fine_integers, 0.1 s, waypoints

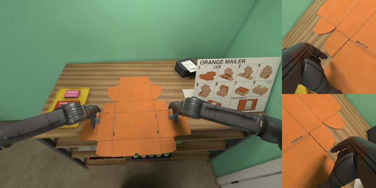R 482 -189 42, -8 -1 -100, 99 14 -8, 61, tips 13 -11 103, 13 89 104, 5 37 62, -8 34 56, -18 32 50. L 481 205 42, -8 2 -100, -99 13 8, 60, tips 13 11 103, 13 -88 104, 5 -37 62, -9 -33 56, -17 -32 50. Base. Head -3 49. Camera 141 -6 630, 64 -3 -76, -5 -100 0
48216,-18941,4244,-20233,-23328,874,6086,1272,-1062,10321,1285,8904,10380,485,3665,6223,-830,3388,5567,-1823,3233,5040,48123,20501,4243,20375,-23262,-959,6028,1273,1062,10321,1276,-8793,10420,489,-3659,6221,-856,-3347,5628,-1746,-3235,5033,0,0,0,-516,8606

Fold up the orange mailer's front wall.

47482,-18844,4686,-20267,-23533,803,6053,1252,-1034,10330,1354,8900,10426,483,3665,6214,-847,3401,5548,-1811,3229,5058,47382,20601,4621,20350,-23186,-730,6052,1263,1035,10330,1276,-8920,10411,487,-3658,6212,-862,-3356,5594,-1764,-3231,5058,-2554,340,33,-451,8608
